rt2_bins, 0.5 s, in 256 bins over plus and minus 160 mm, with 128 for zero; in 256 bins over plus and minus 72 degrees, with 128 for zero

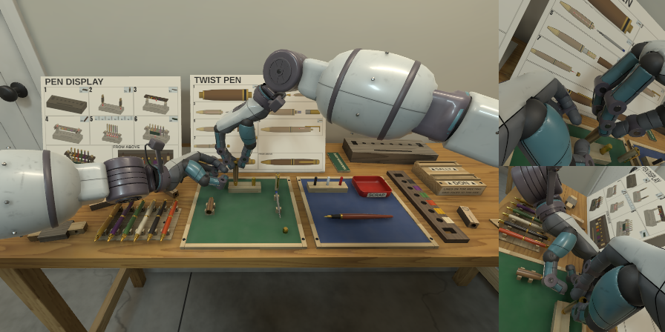R 809 36 94, 0 -1 -100, 28 96 -1, 4, tips 22 45 153, 34 68 154, 9 71 154. L 808 61 46, 7 -91 -40, -99 -13 10, 13, tips 24 -34 134, 26 -81 136, 8 -54 93. Base. Head 0 32. Camera 268 0 420, 85 0 -53, 0 -100 0

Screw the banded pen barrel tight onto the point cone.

0 127 129 127 127 128 59 255 128 128 128 128 128 128 128 128 128 128 128 128 128 128 128 226 128 128 128 128 128 128 128 128 128 128 128 128 128 128
